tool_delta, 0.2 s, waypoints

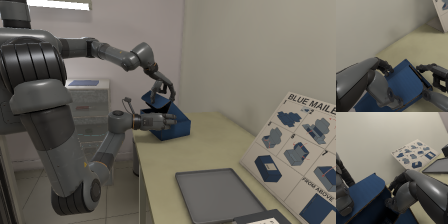R 21 313 825, 63 28 72, 78 -22 -59, 20, tips 18 28 123, 25 67 126, 6 63 124, -13 42 60. L -16 250 894, -7 100 -4, -88 -8 -48, 73, tips 17 -2 123, 28 -91 124, 6 -91 125, -13 -40 67. Base. Camera 407, 1 32 95, 100 -4 0

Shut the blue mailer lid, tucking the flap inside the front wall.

R494505479503499498531t499481500i501515498m500519500r500499505 L500500501500500500499t500499501i500500501m500500500r500500500 B500500500
